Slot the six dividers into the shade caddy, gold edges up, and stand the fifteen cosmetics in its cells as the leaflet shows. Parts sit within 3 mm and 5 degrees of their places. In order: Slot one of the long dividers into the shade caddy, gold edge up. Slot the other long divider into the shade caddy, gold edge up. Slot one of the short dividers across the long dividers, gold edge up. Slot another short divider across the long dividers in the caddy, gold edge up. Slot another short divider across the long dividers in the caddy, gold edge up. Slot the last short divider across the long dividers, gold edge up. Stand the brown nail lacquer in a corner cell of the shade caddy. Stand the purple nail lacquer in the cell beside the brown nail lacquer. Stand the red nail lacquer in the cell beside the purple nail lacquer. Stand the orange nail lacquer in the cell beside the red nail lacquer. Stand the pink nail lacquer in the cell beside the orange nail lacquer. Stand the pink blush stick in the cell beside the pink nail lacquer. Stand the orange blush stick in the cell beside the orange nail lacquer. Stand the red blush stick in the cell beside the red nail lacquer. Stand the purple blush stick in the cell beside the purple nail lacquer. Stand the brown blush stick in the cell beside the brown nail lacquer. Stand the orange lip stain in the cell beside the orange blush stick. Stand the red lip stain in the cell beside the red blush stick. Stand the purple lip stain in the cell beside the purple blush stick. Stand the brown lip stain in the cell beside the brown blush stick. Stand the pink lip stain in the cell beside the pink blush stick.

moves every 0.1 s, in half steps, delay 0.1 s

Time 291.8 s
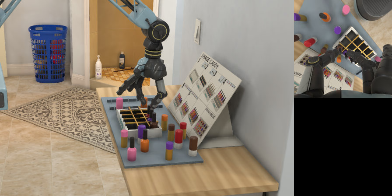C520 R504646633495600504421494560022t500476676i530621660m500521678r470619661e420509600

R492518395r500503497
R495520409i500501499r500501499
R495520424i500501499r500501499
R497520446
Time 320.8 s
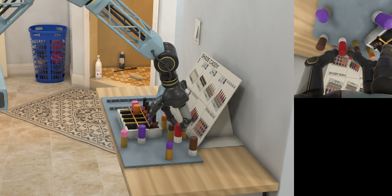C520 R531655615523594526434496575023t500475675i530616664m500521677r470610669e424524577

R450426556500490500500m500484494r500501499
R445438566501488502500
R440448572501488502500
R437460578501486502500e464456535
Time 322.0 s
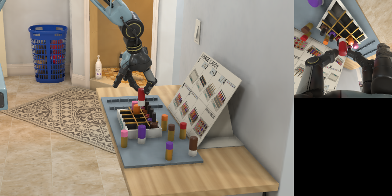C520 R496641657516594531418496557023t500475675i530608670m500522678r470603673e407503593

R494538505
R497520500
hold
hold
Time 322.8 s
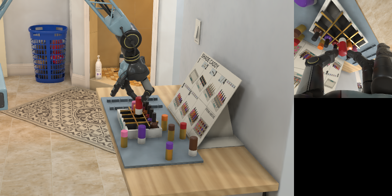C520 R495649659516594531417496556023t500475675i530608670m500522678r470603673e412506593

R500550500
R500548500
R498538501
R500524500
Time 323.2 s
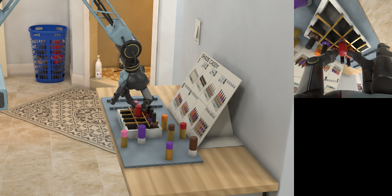C520 R495659659516594531417496556023t500475675i530608670m500522678r470603673e418510593

R499510498
hold
R500500500t500510497m500485495r500505497
hold
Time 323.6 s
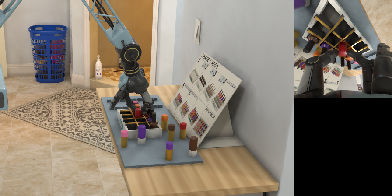C520 R495661659516594531417496556023t500475675i530608670m500522678r470603673e420512594

Rt500507498m500488496r500503498
R500502500t500503499m500496499r500499501
R500504500t500499500m500501500r500497502
R500504500
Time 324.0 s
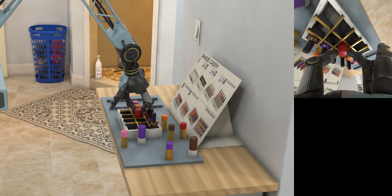C520 R495662659516594531417496556024t500475675i530608670m500522678r470606672e420512594

Rt500499500
Rt500499500m500501500
R500498500t500498500i500502499m500502500r500502499
R500492500t500498500m500502500
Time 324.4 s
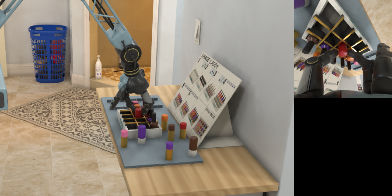C520 R495662659516594531417496556027t500473676i530608670m500524678r470604673e420512594

R500484500
R500472497
R501460492t500499500i500506495m500502500r500509494
R502452467t500497500i500506496m500503500r500515489
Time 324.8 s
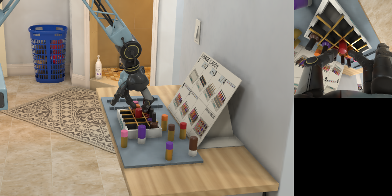C520 R495658658516594531417496556030t500472676i530608670m500526678r470605672e418510593

R505454439i500513490m500503500r500512492
R508472416i500513490r500506495
R511494406i500508494r500506495
R511512406i500505496r500508493e487518443
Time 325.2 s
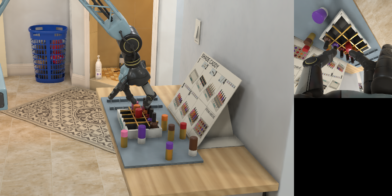C520 R496650645516594530417496556036t500469676i530619662m500529678r470616664e410507586

R509520413i500504496r500507494e492520449
R508522424i500504496e496520457
R507520435i500504497
R505518452i500505496r500501499
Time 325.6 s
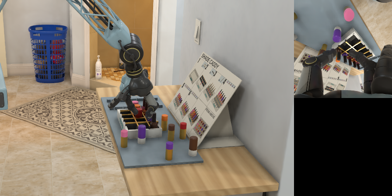C520 R498654628516594531417496556036t500469676i530621661m500529678r470624658e408512575

R502514467
R502508483i500501499
hold
Ri500501499
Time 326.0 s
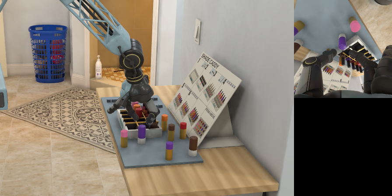C520 R499656621516594531417496556036t500469676i530624658m500529678r470624657e408514570

Ri500502498
R500502500
R499522498
R497540500t500501500i500502498m500498500
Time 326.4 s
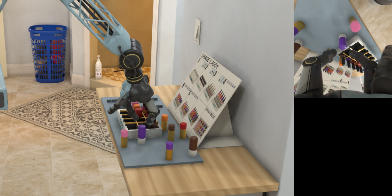C520 R499657621516594531417496556036t500469676i530623659m500529678r470624657e408514570

R500538500t500505500m500495500
R501522502
R498508501498500501500t500505500m500495500
Rt500501500m500499500
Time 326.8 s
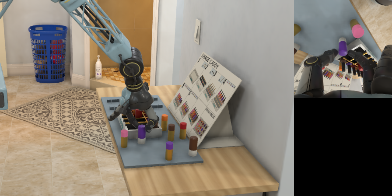C520 R499664621516594531417496556028t500473676i530622659m500525678r470625657e412518569

R500498500t500503499i500502498m500494498r500499501
R500496500t500507498i500498501m500488496r500493506
R500482500t500511497i500494505m500482494
R501462502i500492506m500485495r500492506
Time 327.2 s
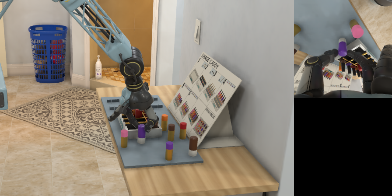C520 R498663621515594530417495556024t500474675i530619662m500521677r470621660e412518570

R499438508t500512496i500494505m500485494r500492506
R498426520i500496503r500492506
R497430544i500498501r500492505
R497446569i500498501m500484495r500492505
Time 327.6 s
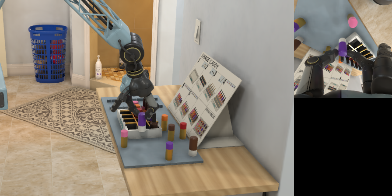C520 R498652623516594530417496556023t500475675i530610669m500521677r470613666e406512572

R497470585r500492505
R497490585i500496502r500492505
R495506573i500495503r500492505
R497516559i500495503r500494503
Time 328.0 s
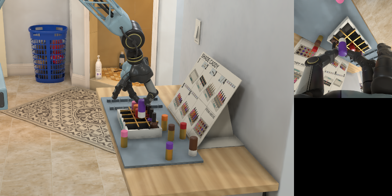C520 R497645641515594530417496556023t500475675i530606671m500521678r470602673e406506582

R498520538i500495503
R498522520502500499500
R498514507t500511497m500485495r500498501
hold
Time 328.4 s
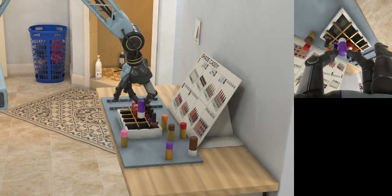C520 R497649648515594530417496556023t500475675i530601674m500521678r470597675e411507586

hold
R500516500t500509497m500485495r500498500
R500536500m500486495
R500550500t500508497m500487495
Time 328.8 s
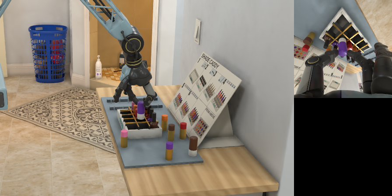C520 R497652648516594531417496556023t500475676i530601674m500521678r470595676e412508586

R500548500m500488496
R498538501
R500524500
R500510500
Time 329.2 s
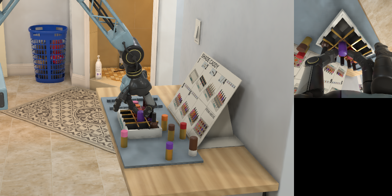C520 R497661648516594531417495556023t500475675i530601674m500521678r470594676e418513585

Rt500509497m500487495
hold
hold
R500502500t500505499m500493498
R498504501t500499500m500500501
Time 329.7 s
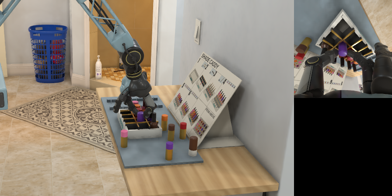C520 R497661648516594531417496556023t500475675i530601674m500521678r470594676e418513586

Rm500501500
Rt500499500
Rt500499500m500501500
R500500500t500499500i500502499m500501500r500502499
R500494500t500497500m500503500
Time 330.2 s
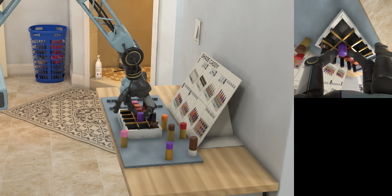C520 R497662648516594531417496556027t500473676i530601674m500523678r470594676e419514586

R500484500
R500470500i500502499r500503499
R502456496i500511493m500502500r500513493e473478504
R514440486t500498500i500516489m500503500r500517491
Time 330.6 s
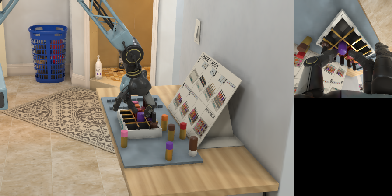C520 R497659648516594531417496556032t500471676i530603673m500526678r470596675e417512586

R528434472i500515489r500516490
R549450450500498500500i500510492r500514491
R565472434i500508493r500512491
R574492426501498502500r500509493
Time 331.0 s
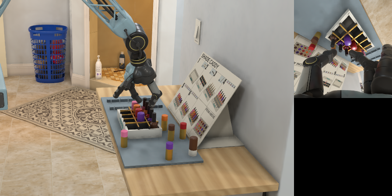C520 R501648644516594530417496556036t500469676i530618663m500529678r470613666e411509583

R576502425
R573508428500498500500i500502498r500503497
R573512428
R571518426499498498500r500502498
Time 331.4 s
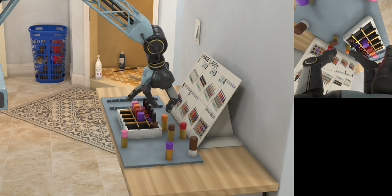C520 R518646627514594531416495554037t500469676i530624658m500529678r470623659e417519574

R571522426r500504497
R570522430
R565524434500498500500r500502498
R555524444
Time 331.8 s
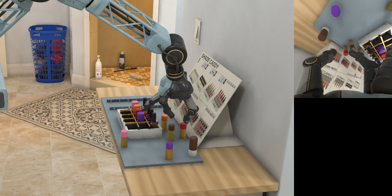C520 R533650612514594531415495553037t500469676i530625657m500529678r470624657e424531568

R547524454
R534518469
R522516479
R511510488
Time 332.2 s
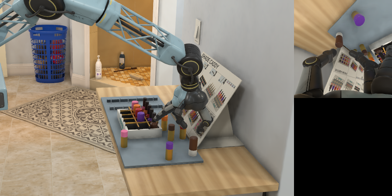C520 R543655602513594532415494552037t500469676i530625657m500529678r470625657e431542565

R503504495499500498500
hold
hold
R498522501
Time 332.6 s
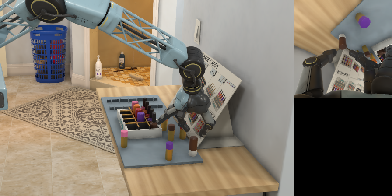C520 R544656600513594532415495552037t500469676i530625657m500529678r470625657e432543565

R498540501t500502500m500498500
R500540500t500505500m500495500
R500522500
R498508501t500505500m500495500
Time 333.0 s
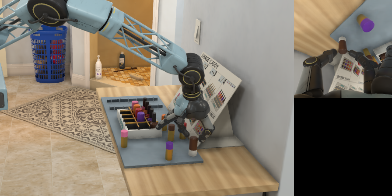C520 R544662600513594532415495552033t500470676i530625657m500527678r470625657e433546564

Rt500502499m500498499
Rt500505499i500497503m500492498r500497503
R498496501t500509497i500493506m500486495r500493506
R495482504t500511496i500493506m500483494r500493506
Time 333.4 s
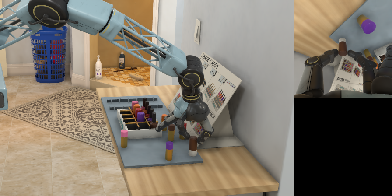C520 R544663600514594532415495552026t500474676i530624657m500523678r470624657e433546564

R488464510i500492506r500492506
R469450525t500511497i500492506r500492506
R450444543i500492506m500484495r500492506
R435448556500498500500i500492505r500492505
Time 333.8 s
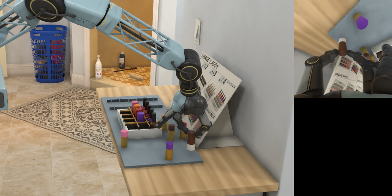C520 R541657603514594531415495552023t500475675i530615665m500522677r470615665e430541565

R428456561500496500500i500492505r500492505
R424464562i500492505m500483494r500492505
R423468563i500492505m500484494r500492505
R421474567501496502500t500510497i500492504
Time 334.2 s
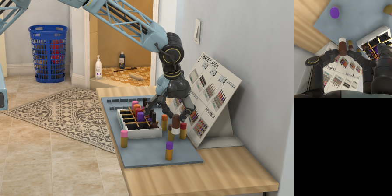C520 R529649613514594531414496551023t500476675i530606670m500522678r470606671e420526569

R421480567
R423488563t500509497i500496502m500485495
R428496561501498502500i500496501
R438508553i500497501m500486495
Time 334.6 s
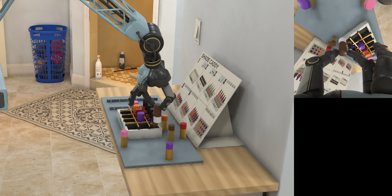C520 R512644627514594531413496550023t500475676i530598675m500522678r470600675e411514574

R452518542501498502500
R469524525
R485526513
R497520503e511504504
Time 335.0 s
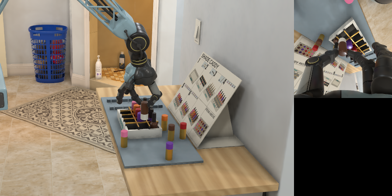C520 R500647638513594532413496549023t500475675i530594676m500522678r470600675e409511578

R500508500
R500498500500498500500
hold
hold
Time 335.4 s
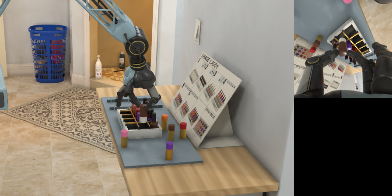C520 R499649638513594532413495548023t500475675i530594676m500522678r470600675e410511578

R500518500
R498536501
R500550500
R500550500
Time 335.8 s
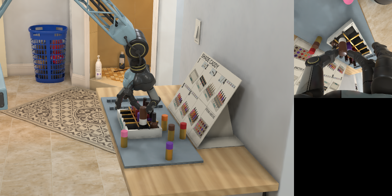C520 R499653638513594532412495548023t500475675i530594676m500522678r470600675e412513577

R499538498
R500524500
R498510501
hold
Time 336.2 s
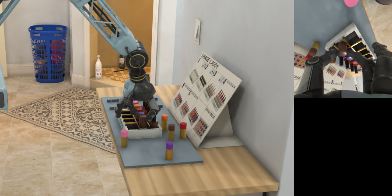C520 R499661638513594532412495548023t500475675i530594676m500522678r470600675e417517577

hold
R502500499
hold
hold
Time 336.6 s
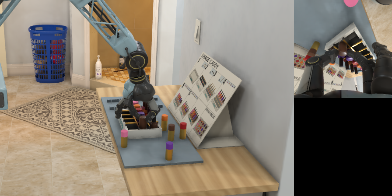C520 R499662638513594532412495548023t500475675i530594676m500522678r470600675e417517577

R502500499
hold
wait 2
R498502501t500507498m500489497
Rt500502499m500496499
